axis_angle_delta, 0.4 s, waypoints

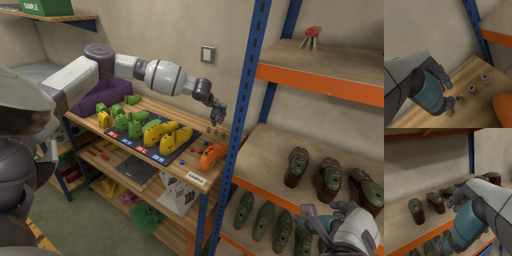R 690 -281 1082, 39 58 -72, 90 -38 19, 80, tips 21 8 153, 30 108 155, 6 108 154. L 892 340 937, 3 2 -100, -98 -22 -4, 20, tips 22 -40 152, 30 -79 154, 6 -81 154. Base. Camera 268 -335 1514, 47 68 -57, 84 -54 4

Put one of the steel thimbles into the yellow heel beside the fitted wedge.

right position: -0.1 0.0 0.0; gripper: 8.0; thumb: 0.0 0.0 0.0; index: 0.0 0.0 0.0; middle: 0.0 0.0 0.0
left position: 0.0 0.0 -0.6; rotation: -0.48 -0.80 -0.37 0.4; gripper: 2.6; thumb: -0.1 0.5 0.2; index: 0.0 -0.2 0.1; middle: 0.0 0.0 0.1
base: 0.0 0.0 0.0
